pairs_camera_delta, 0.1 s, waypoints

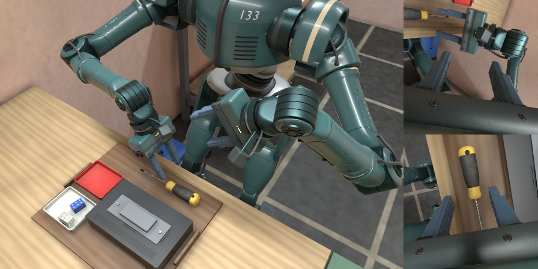R -87 80 846, 33 79 51, -56 60 -57, 51. L 8 -11 658, -65 11 75, -51 -80 -32, 56. Base. Camera 773, 0 -69 -72

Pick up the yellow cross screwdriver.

R: position x=+0 y=+14 z=+14 grip=-1 | L: position x=+0 y=+0 z=+0 rotation rx=-0.4 ry=-0.1 rz=+0.0 | base forward=+1 left=-1 turn_left=+0.0
